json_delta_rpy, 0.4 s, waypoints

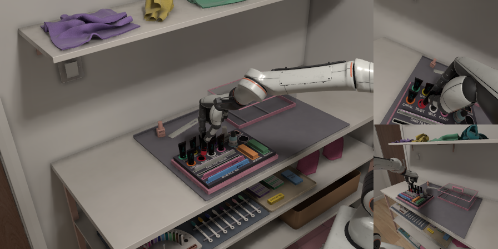R 637 36 140, 20 16 -97, 87 -49 10, 0, tips 21 54 176, 23 77 178, 9 64 90, -15 61 79, -31 59 72. Base. Camera 47 1097 931, 45 -72 -52, -86 -51 -5

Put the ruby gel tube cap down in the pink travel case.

{"arm": {"position": {"x": 4.9, "y": -2.0, "z": -16.9}, "rotation": {"roll": 1.8, "pitch": -4.8, "yaw": -0.8}, "thumb": {"thumb_x": 1.2, "thumb_y": 14.8, "thumb_z": -4.8}, "index": {"index_x": 2.0, "index_y": -13.8, "index_z": -5.0}, "middle": {"middle_x": -0.1, "middle_y": -0.6, "middle_z": 0.0}, "ring": {"ring_x": 0.1, "ring_y": -0.2, "ring_z": -0.2}, "little": {"little_x": 0.7, "little_y": -0.1, "little_z": 0.1}}, "base": {"forward": 0.1, "left": 0.1, "turn_left": 0.0}}
